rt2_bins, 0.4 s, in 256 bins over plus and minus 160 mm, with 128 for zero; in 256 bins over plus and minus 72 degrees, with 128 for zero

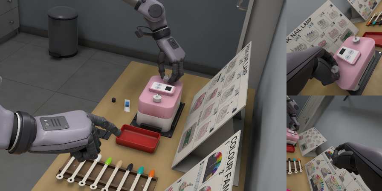R 329 -200 293, 35 33 -88, 64 60 48, 0, tips 32 78 95, 26 110 122, 5 41 64, -11 37 59, -27 36 54. L 328 460 114, -2 0 -100, -92 39 2, 18, tips 15 -31 123, 22 -65 125, 5 -64 124, -12 -42 56, -28 -40 51. Base. Camera 537 -690 759, -20 82 -53, 95 30 10

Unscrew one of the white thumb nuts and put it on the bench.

0 128 128 128 128 128 128 255 128 128 128 128 128 128 128 128 128 128 128 128 128 128 128 128 127 129 128 127 187 246 128 128 128 128 128 128 128 128 128 128 128 128 128 128 128 128 128 128
